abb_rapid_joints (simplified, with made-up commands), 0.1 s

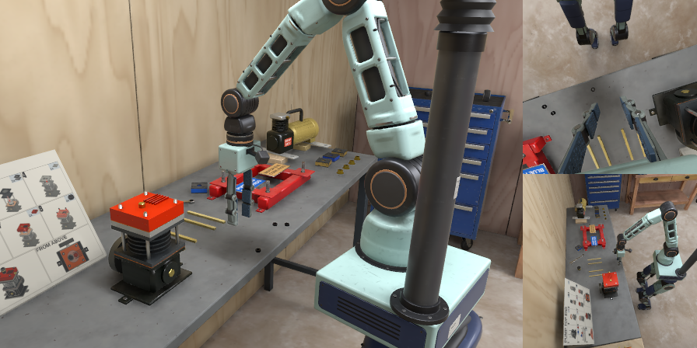R joints 4 18 7 120 -4 42 -3, 432 19 127, 0 0 -100, -16 99 0, 47. Torso joints 396. Base. Camera -294 757 605, 62 -70 -34, -74 -67 2
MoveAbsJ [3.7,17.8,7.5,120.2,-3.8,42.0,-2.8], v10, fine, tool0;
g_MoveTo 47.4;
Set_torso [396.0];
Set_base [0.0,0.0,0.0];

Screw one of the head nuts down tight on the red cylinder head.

MoveAbsJ [7.6,19.8,8.6,122.6,-5.0,37.6,-14.2], v200, fine, tool0;
g_MoveTo 43.2;
Set_base [-0.1,-0.1,0.0];
